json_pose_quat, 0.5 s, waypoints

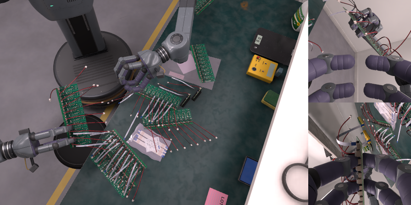R 743 -92 189, 0 99 -14, -41 -13 -90, 0, tips 22 -7 175, 22 9 175, -22 10 174, -22 -6 174. L 617 127 215, 24 -95 -20, -30 -26 92, 13, tips 22 16 156, 22 -16 156, -22 -16 156, -22 16 155. Camera 1043 114 1006, -36 13 -92, 32 95 1
{"right": {"position": [0.743, -0.092, 0.189], "rotation": [0.642, -0.738, 0.156, 0.138], "gripper": 0.000, "thumb": [0.022, -0.007, 0.175], "index": [0.022, 0.009, 0.175], "middle": [-0.022, 0.010, 0.174], "ring": [-0.022, -0.006, 0.174]}, "left": {"position": [0.617, 0.127, 0.215], "rotation": [0.605, 0.772, -0.045, 0.191], "gripper": 0.013, "thumb": [0.022, 0.016, 0.156], "index": [0.022, -0.016, 0.156], "middle": [-0.022, -0.016, 0.156], "ring": [-0.022, 0.016, 0.155]}}

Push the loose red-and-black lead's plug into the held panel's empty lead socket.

{"right": {"position": [0.735, -0.145, 0.198], "rotation": [0.642, -0.738, 0.155, 0.140], "thumb": [0.022, 0.033, 0.146], "index": [0.021, -0.046, 0.128], "middle": [-0.023, -0.043, 0.131], "ring": [-0.022, 0.043, 0.134]}, "left": {"position": [0.644, 0.122, 0.198], "rotation": [0.500, 0.824, -0.184, 0.194], "thumb": [0.022, 0.015, 0.155], "middle": [-0.022, -0.015, 0.156], "ring": [-0.022, 0.016, 0.156]}}
